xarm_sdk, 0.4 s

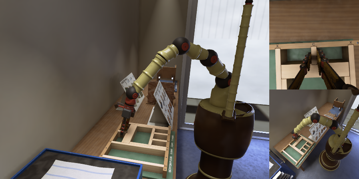R 578 493 860, 21 6 -98, 25 -97 -1, 18. Base. Camera -4 1467 1506, 44 -85 -30, -89 -46 2
arm.set_servo_cartesian([578.2, 493.0, 860.0, -179.6, -12.6, 14.3])
arm.set_gripper_position(115)
base.move(0.0, 0.0, 0.0)

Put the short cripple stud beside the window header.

arm.set_servo_cartesian([575.8, 492.3, 857.3, -179.5, -12.7, 14.4])
arm.set_gripper_position(58)
base.move(0.0, -0.2, 0.0)
